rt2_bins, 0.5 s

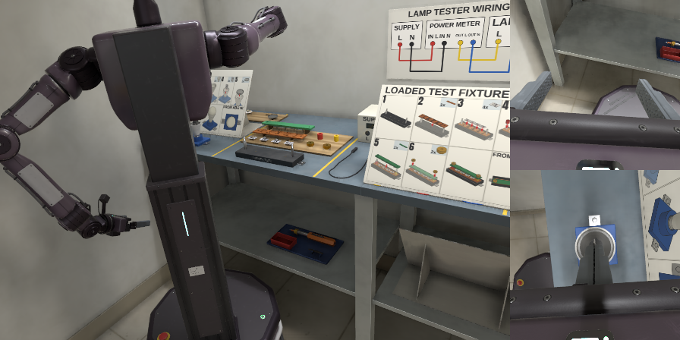R 449 -54 910, 29 29 -91, 70 -71 0, 0. L 130 222 652, 71 -52 -47, -59 -81 0, 110. Base. Camera -1101 -133 1347, 90 -9 -42, -15 -98 -12

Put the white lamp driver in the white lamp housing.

0 128 127 128 128 128 128 255 128 128 128 128 128 128 0 128 128 128
